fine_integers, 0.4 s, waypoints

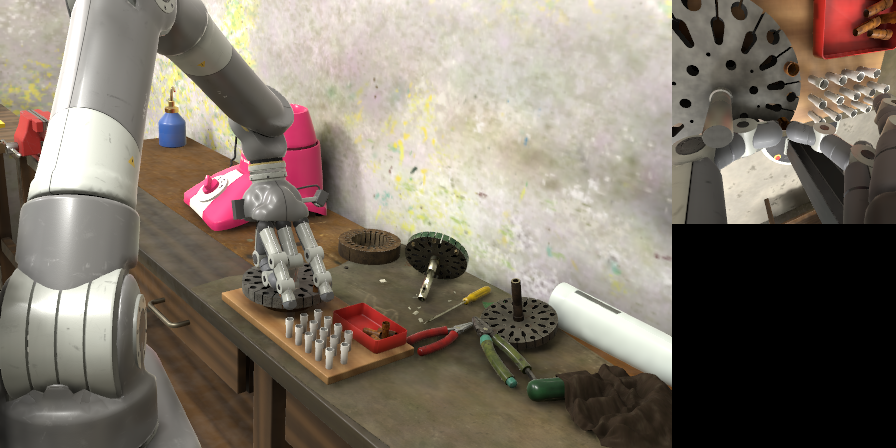R 421 388 65, 2 -34 -94, 5 -94 34, 3, tips 0 -14 157, 30 100 174, 0 13 163, -30 96 176. Camera -4 -672 611, 41 84 -35, 91 -42 5
42095,38849,6528,27942,727,136,337,0,-1415,15690,3034,10016,17443,0,1252,16279,-3034,9644,17598

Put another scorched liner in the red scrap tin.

42200,38581,6528,30537,823,26,0,0,-1063,15524,3034,9502,17652,0,8,15297,-3034,9384,17702
